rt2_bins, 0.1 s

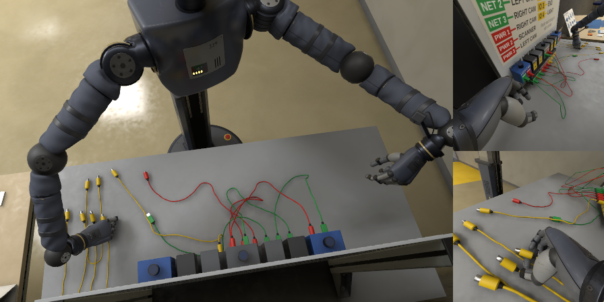R 281 -534 -2, -42 4 -91, 10 100 -1, 12, tips 17 28 106, 17 67 108, 6 44 74, -10 40 66, -21 39 60. L 615 303 295, -39 -25 -88, -53 85 0, 16, tips 15 -25 125, 15 -69 125, 6 -43 74, -10 -40 66, -21 -39 60. Base. Camera 671 -231 1108, -36 20 -91, 47 88 1

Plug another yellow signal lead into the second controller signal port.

0 128 128 128 128 128 128 240 128 128 128 128 128 128 128 128 128 128 128 128 128 128 128 128 128 128 128 128 128 213 128 128 128 128 128 128 128 128 128 128 128 128 128 128 128 128 128 128
